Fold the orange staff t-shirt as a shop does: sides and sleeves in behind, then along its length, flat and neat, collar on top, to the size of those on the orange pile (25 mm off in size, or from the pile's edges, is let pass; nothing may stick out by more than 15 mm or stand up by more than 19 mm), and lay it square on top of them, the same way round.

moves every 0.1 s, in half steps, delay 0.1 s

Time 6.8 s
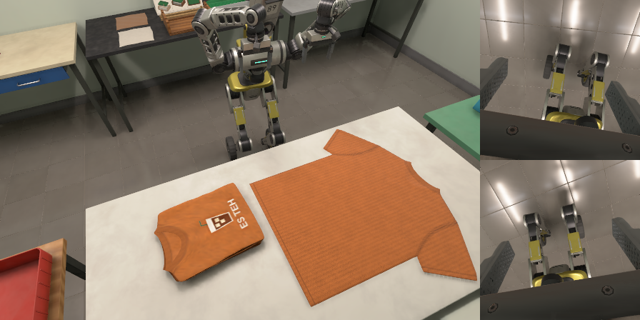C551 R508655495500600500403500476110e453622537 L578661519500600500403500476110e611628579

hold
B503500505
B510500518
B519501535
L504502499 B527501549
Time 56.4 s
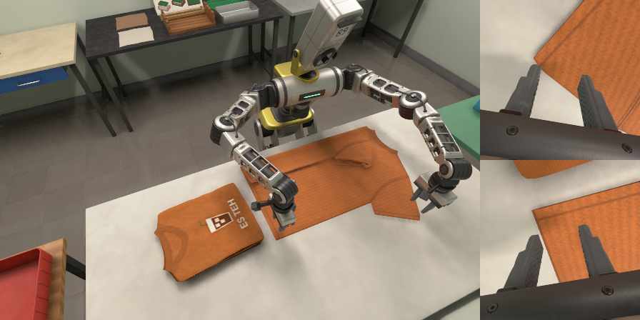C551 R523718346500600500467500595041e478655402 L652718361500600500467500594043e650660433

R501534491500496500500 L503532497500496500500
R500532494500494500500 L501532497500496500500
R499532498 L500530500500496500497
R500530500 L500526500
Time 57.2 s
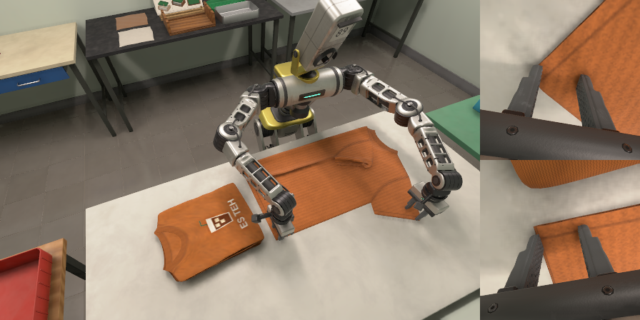C551 R523731344500600500464500593040e480661400 L652731360500600500463500593040e649668432

hold
R500504500
R500504500500500500497 L500504500502500499497
R499504503 L499504503
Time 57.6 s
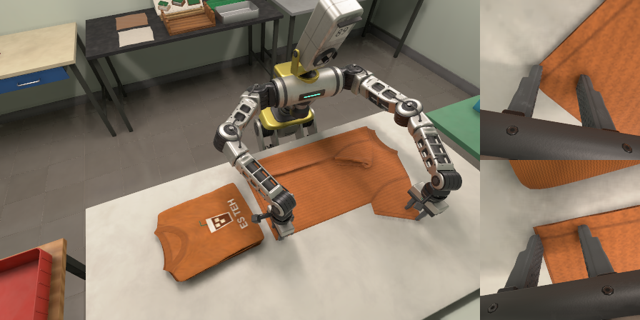C551 R523731344500600500464500593038e480661400 L652731360500600500463500593039e649668432

R498504507500500500497 L498504507500500500497
R497504510 L497504510
R496504508500500500497 L497504510500500500497
R496504508 L496504508e509486507
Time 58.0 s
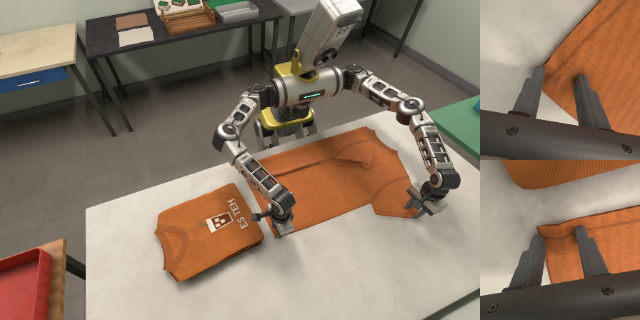C551 R522731345500600500463500593031e479661400 L652731362500600499463500593031e651667433

R496504508500500500497 L496504508502500499497e503488503
R495504510 L497504510e506492506
R494504508500500500497 L497504510500500500497e515500506
R496504508 L497504510e515500507
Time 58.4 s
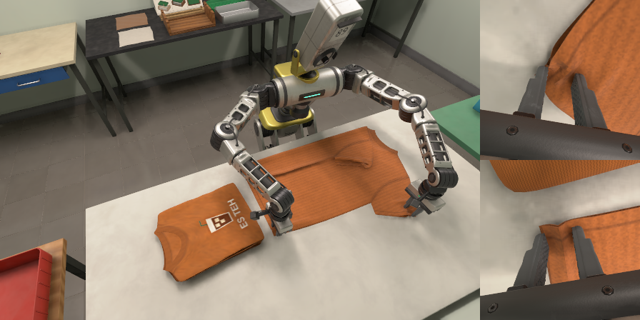C551 R522731347500600500463500593025e477660401 L651731363500600500463500593025e652664434

R496504508500500500497 L496504508500500500497e511496507
L498504505e505496502
R499504503500500500497 L501504502503500501497
L501504502
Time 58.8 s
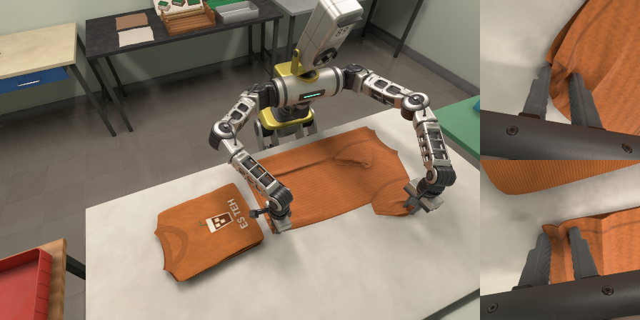C551 R521731348500600500463500593019e476660402 L651731364500600499463501593019e655664436

R500504500500500500497 L501504502502500499497
hold
R500504500500500500497 L500504500500500500497
hold
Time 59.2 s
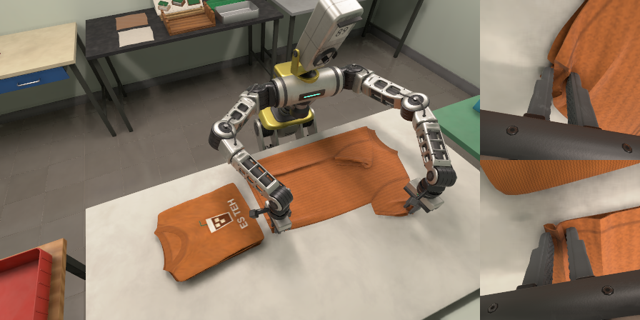C551 R521731348500600500463500593013e476660402 L651731364500600500463500593013e654664435

R500504500502500499497 L500504500500500500497
hold
R500504500500500500497 L501504502502500499497
hold
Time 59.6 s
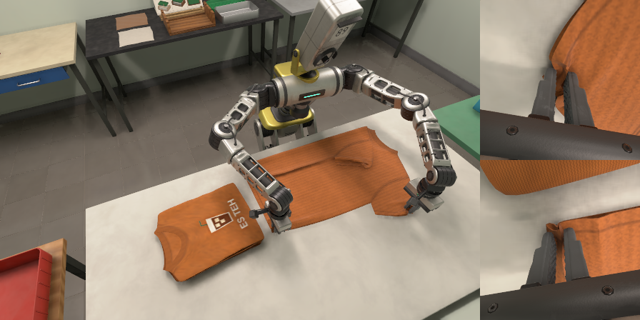C551 R521731348500600500463500593006e476660402 L650731364500600500463500593006e655664436

R500504500500500500497 L500504500500500500497
hold
hold
hold
R500500500497500499500 L501492502
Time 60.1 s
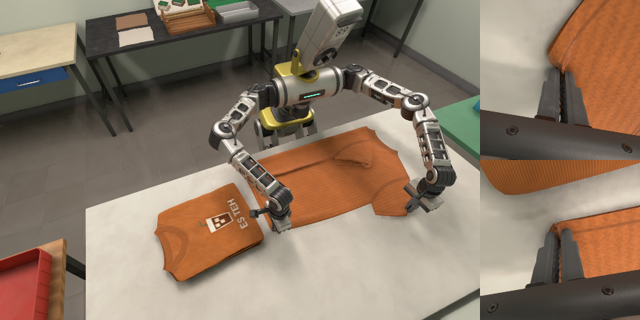C551 R521731348500600500463500593005e476660402 L650731364500600499464501593004e655664436

R500494500496500499504 L501478504497500499504
R500488500495502498500 L499466504495500498500
R501484502495500498500 L498458507493500498500
R499484503495500498500 L497456510493500498500
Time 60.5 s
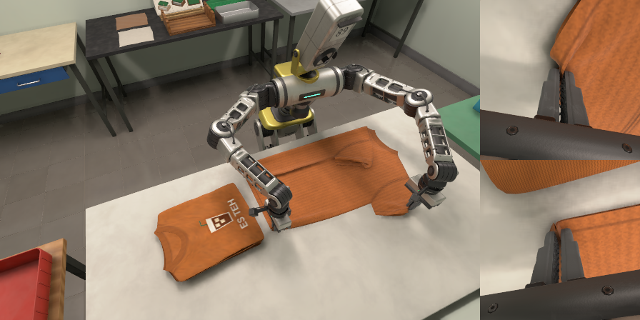C551 R521729348501600497463503593005e473659403 L650724365501600496464504593004e658659439

R499484503492500496500 L496454512492500496500e519462523
R498484505490500497500 L493450515492500496500e517458526
R498484507490500497500 L492448520492500496500
R496484508490500497500 L491448524490500497500
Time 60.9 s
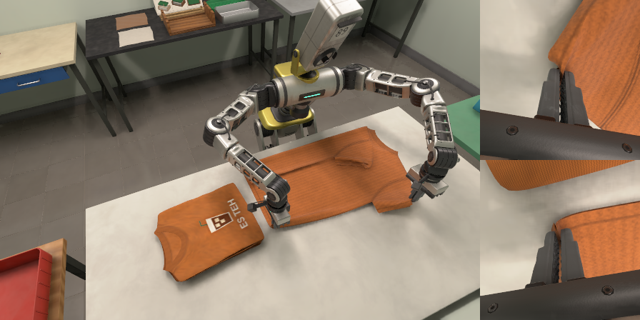C551 R521726349503600491464509593005e470658405 L649715368504600491464510593004e661653443

R496484508490500495500e477488519 L488450527490500497500
R495484510490500495500 L486450532490500497500
R495484510490500497500 L486452539490500497500
R496486512490500497500 L483456544490500497500e519466544
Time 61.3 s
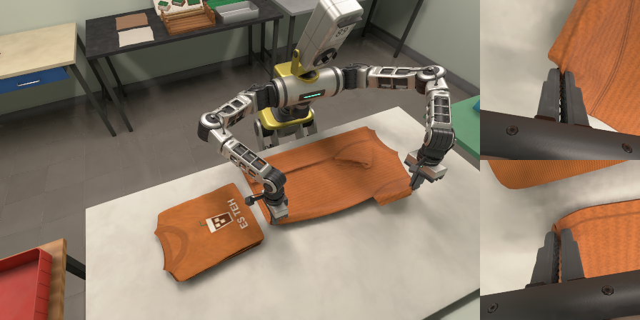C551 R520722351506598484464517592005e465656409 L647704375506598483464518592004e666646451

R494488515490500495500 L481460544492500496500
R494488515490500495500 L482464546492500496500
R494490515490500497500 L483470548490500497500
R494492515490500497500 L481476549490500497500
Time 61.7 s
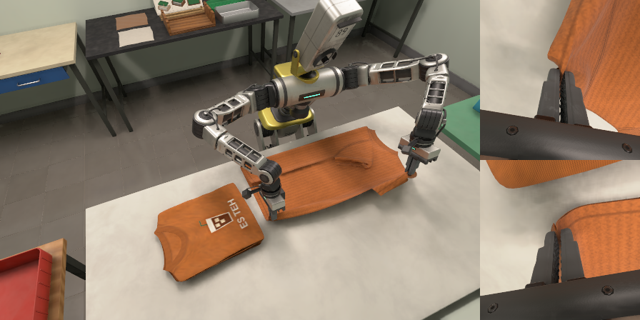C551 R518719355509596475465526590005e459657414 L642695386509596475465527590004e672639463

R494494515492500496500 L480480547492500496500
R494496515492500496500 L480484547492500496500
R496496512492500496500 L483490544492500496500e509488533
R496496512492500496500 L484492539495500498500e508488529
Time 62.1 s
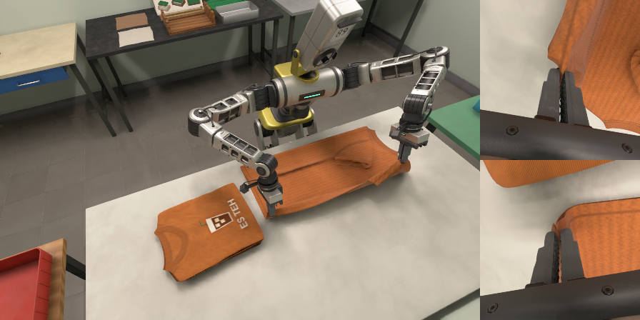C551 R517718358512595470466532588005e455658418 L639691395512594469466533588004e675637469

R496498512493500498500 L485494537495500498500e508494525
R495500510495500498500 L488496534495500498500e507498521
R496500508495500498500 L490498527496500499500e506498517
R498500505 L493500515
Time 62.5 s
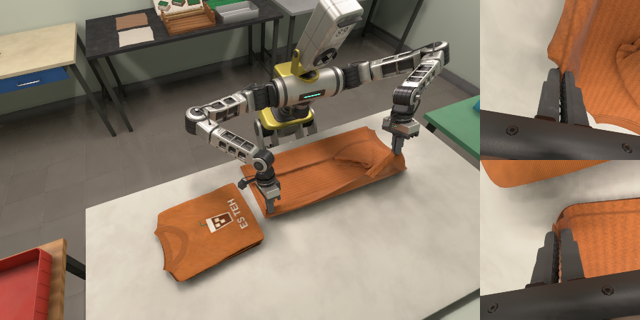C551 R516718360514593465466537586005e451659422 L635690404513593465466537586004e677635476

L498500505
hold
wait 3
R499500498 L499500498
R499500496 L500500494 B498500501
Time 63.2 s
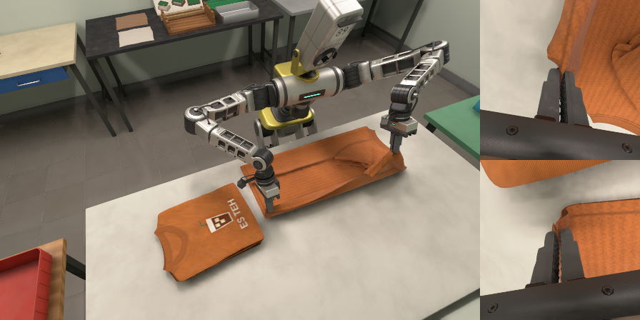C551 R516718360514593465466538586005e451659422 L635690404513593465466537586004e677635476

R500500494 L501500491 B496500502
R502500493 L501500491 B495500503
R501500489 L502500487 B494500504
R497500486500502500500 L500500483 B493500504
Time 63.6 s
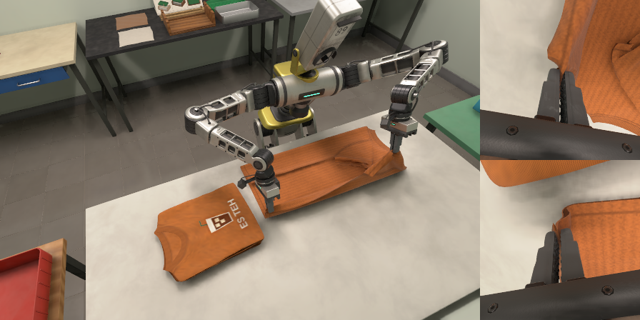C551 R517718360514593465466538586005e451659422 L635690405513593465466537586004e676635477

R497500486 L500500481499502498500 B492500505
R499500484500502500500 L500500477 B490500506
R498500482 L502500474500502500500 B489500506
R496498482498502501500 L501498472498502501500 B488500507
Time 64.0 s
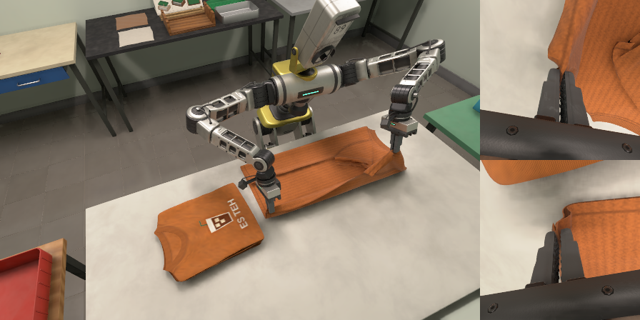C551 R518718360514593466465537586005e453659423 L636690405514593465465537586004e674635480

R495500480 L498500469498502501500 B487500508
R495500479500504500500 L499500466500504500500 B486500508
R494500477 L498500465 B486500508
R493500475500504500500 L498500463500502500500 B485500509
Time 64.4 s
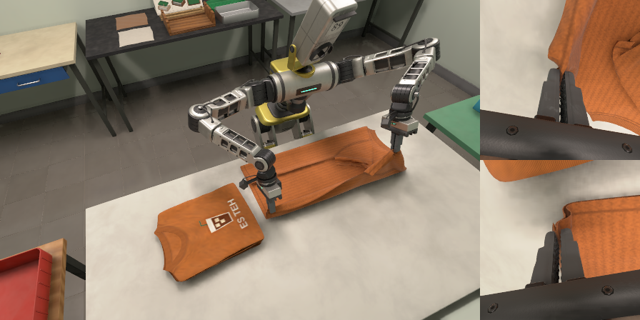C551 R518718360514593465465537586005e455659424 L636690405514593465465537586004e670636483

R493500475 L497500461498504501500e483496474 B484500509
R492500475500504500500 L500498462 B484500509
R492500475 L499498460499504498500 B484499510
R493500473500504500500 L498502458500504500500 B483499510
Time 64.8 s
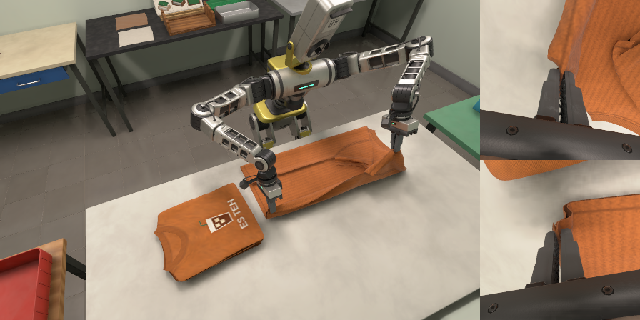C551 R518718360514593466465537586005e457658426 L637690406514593465465538586004e665635487

R491500474 L496500459500504500500 B483500510
R492498475498504501500 L496498459498504501500 B483500510
R492500475498504501500 L498500458500504500500 B484500510
R492500475499504498500 L498500458499504498500 B484500509
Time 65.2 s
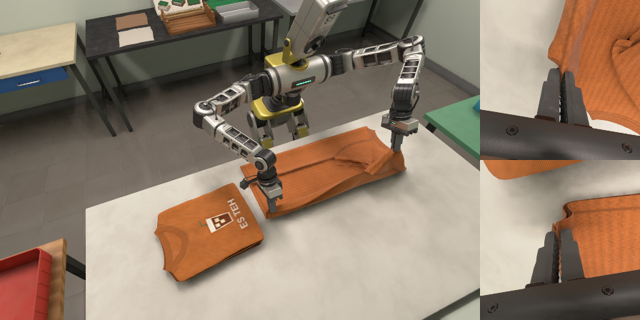C551 R519718360514593465465537586005e459658428 L637690406514593465465537586004e661637490

R492500475499504498500 L496500459499504498500 B484500509
R490500476500504500500 L495500461498504501500 B485500509
R490500478500504500500 L496500463e478502474 B486500509
R490500478500504500500e511494494 L496500465500504500500 B486500508
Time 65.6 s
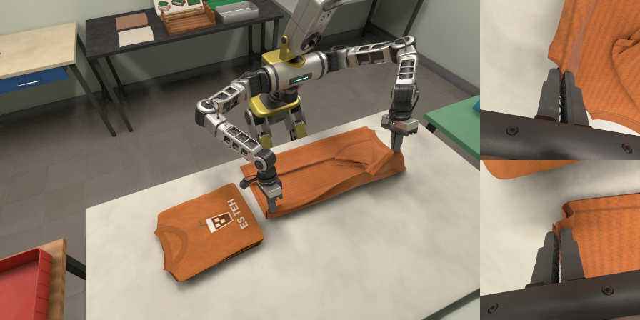C551 R518718360514593465465538586005e460659431 L636690406514593465465538586004e655639492

R489500481 L496498465 B487500507
R490498482498504501500 L495500468500504500500 B488500507
R492500484 L496500470 B489500507
R492500484500502500500 L497500473498502501500 B490500506
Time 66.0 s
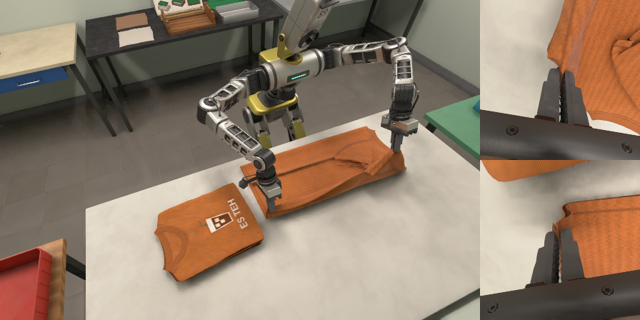C551 R518718360514593465465538586005e462658433 L636690406514593466465537586004e648640494

R491500486500502500500 L497500478497502499500 B491500505
R492500488500502500500 L495500479499502498500 B492500504
R493500492500502500500 L495500480500502500500 B493500504
R494500494500502500500 L495500485500502500500 B495500503
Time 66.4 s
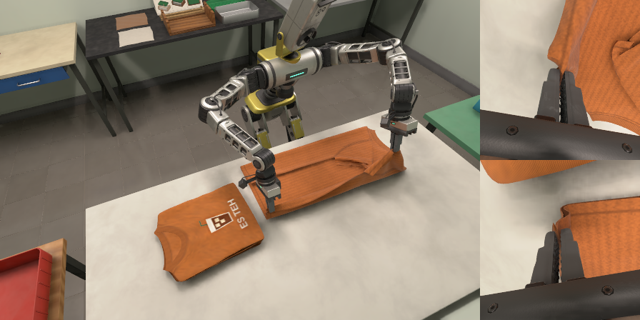C551 R517718361514593465465538586005e463658434 L636690405514593465466538586004e644641495

R494500496500502500500 L497500491500502500500 B497500502
R495500498500502500500 L497500492 B498500501
R494502500 L498500494
R494500500 L497500497
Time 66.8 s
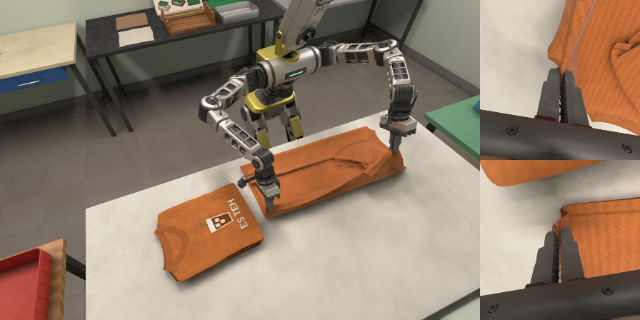C551 R516718361514593465466537586005e463658435 L635690405514593465466538586004e642643495

R496500499
hold
L500500500500502500500
hold
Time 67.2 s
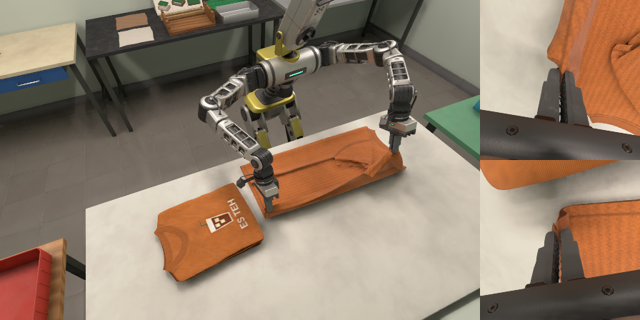C551 R516718361514593465466537586005e463659436 L635690405514593465466538586004e641643495

hold
hold
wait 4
R501500502497500499500 L498500507497500499500
R501500504495500498500 L494502515495500498500
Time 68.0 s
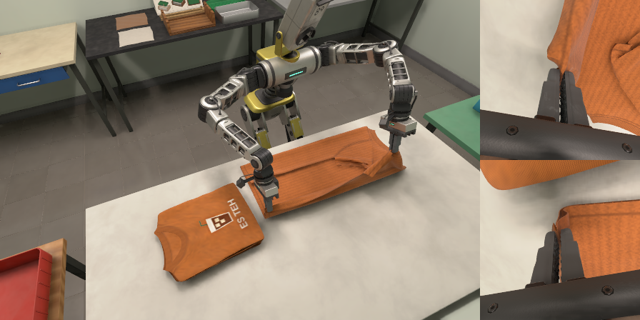C551 R516718361514593465466538586005e463659436 L634690405513593465467538586004e641643495

R499500504492500496500 L494502519492500496500
R499500504492500496500 L492502520490500497500
R498502505490500497500 L491504524490500497500
R498502505490500497500 L492504526490500497500
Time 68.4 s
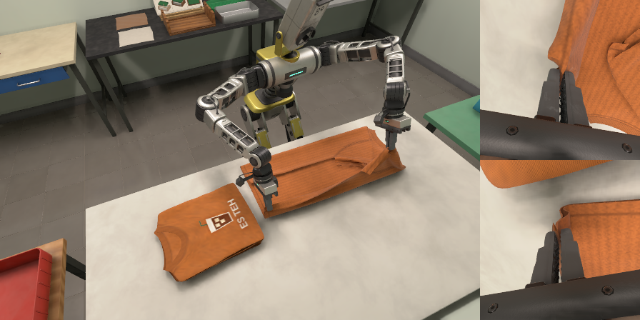C551 R515718362516590459467544584005e459659438 L633691410516589458468545583004e647640501

R498502505490500497500 L490506527488500496500
R498500505490500495500 L490508527488498496500
R498500507488500496500 L489508529488498496500
R498502507488500496500 L489510529487500494500e514486529
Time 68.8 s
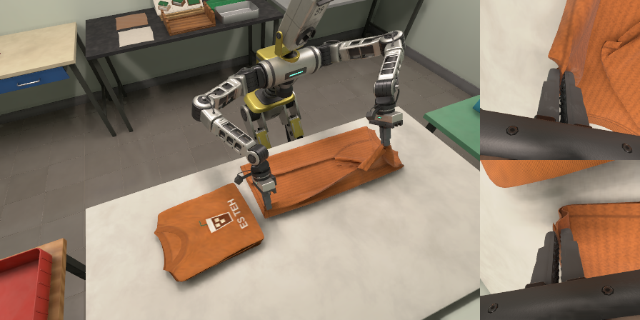C551 R515718364519586452469551580005e454661441 L630693416519585450469553579004e651638508

R498502507488500496500 L489514529487500494500e512486528
R496504508488500496500 L487516530487500494500
R496504508487500494500 L488518532485500494500
R498504507487500494500 L489520529485500494500
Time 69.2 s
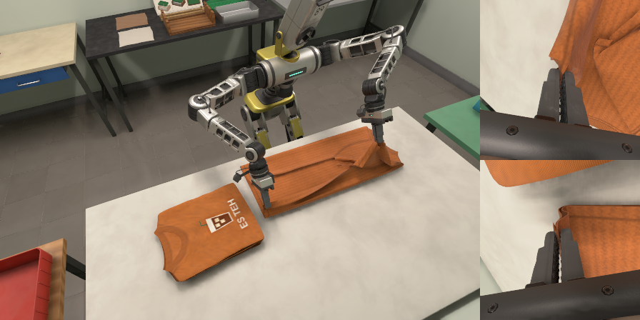C551 R514719365521581445470559575005e451662443 L628695422523579443471561574004e653636512

R498504505488500496500 L489522529485500494500
R498504505488500496500 L490524527485500494500
R496506508485500494500 L491524524485500494500
R496506508485500494500 L491524522485500494500
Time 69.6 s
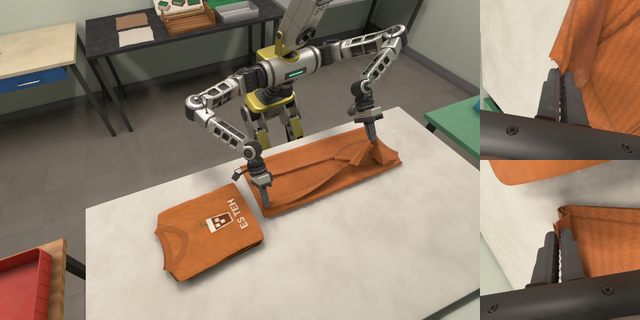C551 R514720367525573437473568568005e446665447 L626701428526570433474572565004e657638516

R498504505488500496500 L491526522485500494500
R499502503488500496500 L492526520487500494500
R499504503488500496500 L492530520490500495500e504516492
R499504504490500495500 L490536520492500496500e502518489
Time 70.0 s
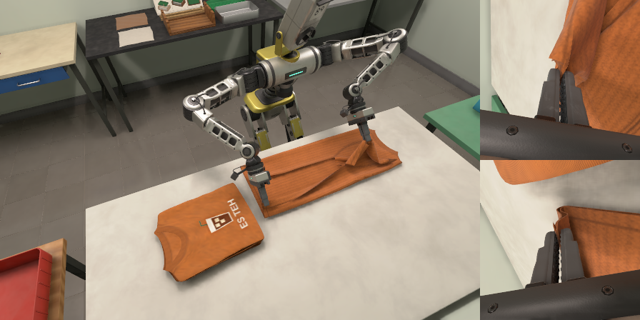C551 R513721367527566430476575562005e444668450 L624707433529562427477579558004e658642515

R499504504490500495500 L490542520e504524488
R499506504490500497500 L494548519e504528486
R496510506493500498500 L496546514e504528486
R496512508 L497542510e501526485
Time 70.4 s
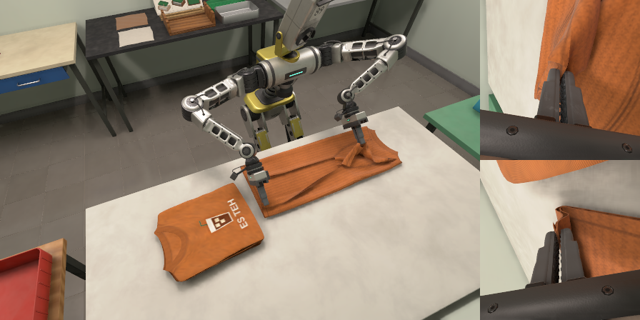C551 R513722369529561426478579557005e442669451 L622716437529560426478580556004e659648512

R498516507499500498500 L498538505
R499514504 L499530503e506530494
R499510503 L499518503
hold
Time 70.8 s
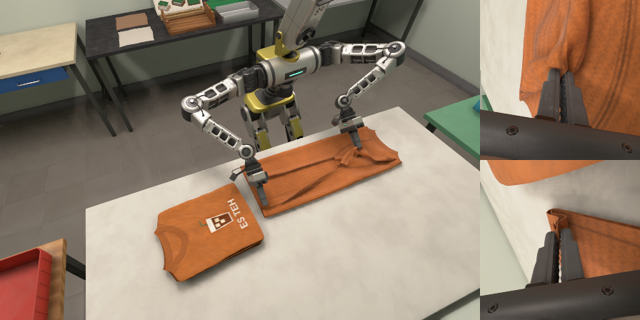C551 R513725370529560426478580556005e442670452 L622723438529561426478580556004e660653510

L500500500
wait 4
R499500503
R496500508
R495500510
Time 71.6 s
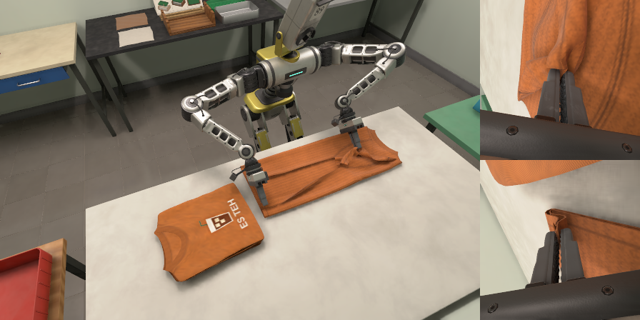C551 R513725370529560426478580556005e441670452 L622723438529561426478580556004e660654510

R496500512
R496500514
R496500514
R496500512
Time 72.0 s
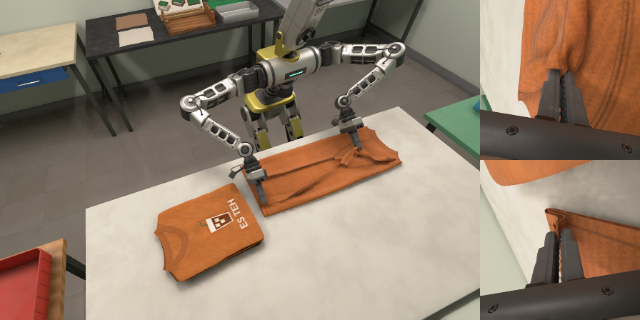C551 R511725373529560426478580556005e439671455 L622723438529560426478580556004e660654510

R497500510
R498500505
hold
hold
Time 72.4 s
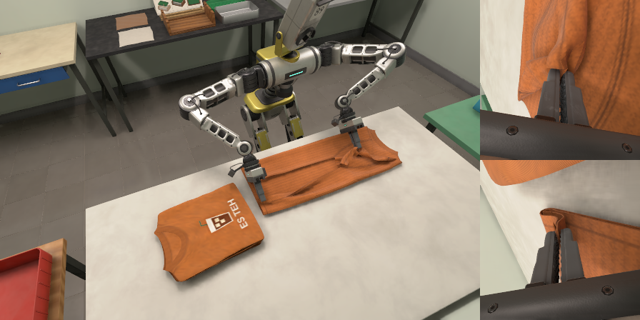C551 R511725375529560426478580556005e439671456 L622723438529560426478580556004e660654510

hold
R500500500500500500527 L500500500500500500528
hold
hold
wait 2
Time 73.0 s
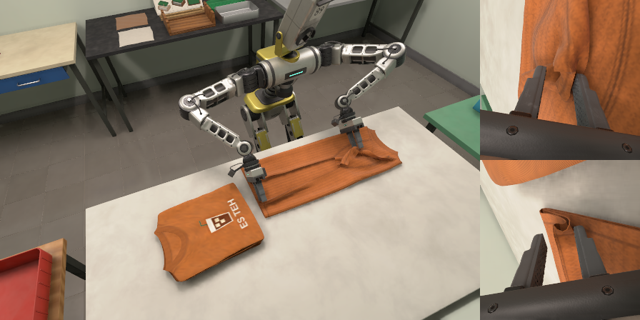C551 R511725375529560426478580556032e439671456 L622723438529560426478580556032e660654510

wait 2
R498494507 L498494505
R494486515 L494486515
R490478520 L491478522
R491476524 L490476525
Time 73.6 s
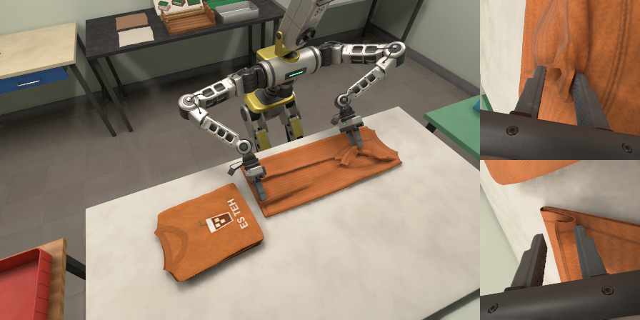C551 R510724376529560426478580556032e438671457 L621722439529560426478580556032e660653511

R494480519505500502500 L493480517505500502500
R497488510513500506500 L496484508513500506500
R501492502518500509500 L499488503517500507500
R502494499522500507500 L501488502520500508500
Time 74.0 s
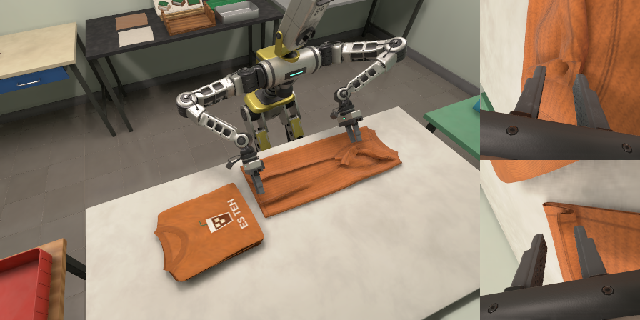C551 R509719380528564429477577560032e436672460 L620717443528564429476577560032e660649514

R503496501524500509500 L500490500522500509500
R504496501525500510500 L500490500524500509500
R506496500525500510500 L502492499524500509500
R506496500525500510500e528474469 L499492498525500510500
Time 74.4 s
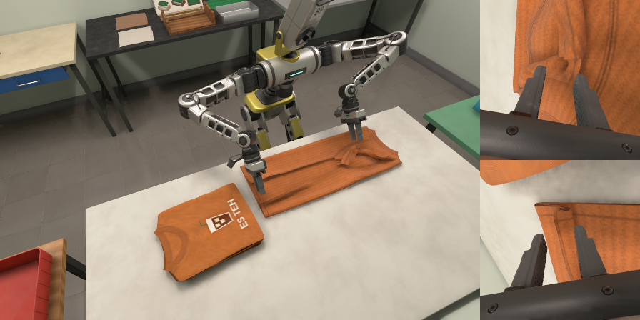C551 R510718380522579443471561573032e440668453 L620715443523578442472562573032e659643516

R504498499527500510500 L499492498525500510500
R504498499527500510500 L502494499525500510500e490486495
R506500498525500510500 L502494499525500510500
R505498496522500509500 L501494497524500509500
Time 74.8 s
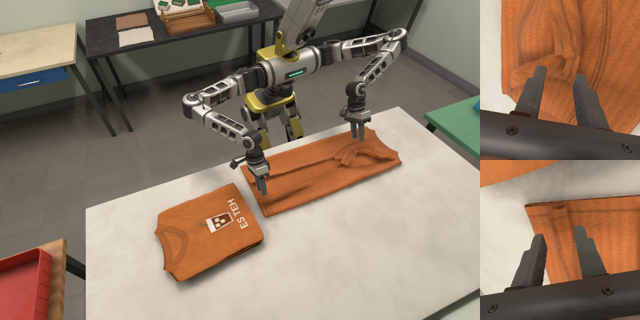C551 R511718380517589458468546583032e445664448 L620713443517588456468548582032e658641516

R505498496522500509500 L501496497524500509500
R507498495522500509500 L501496497524500509500
R506498494522500509500 L501494496522500509500
R506500492522500507500 L502494493522500509500
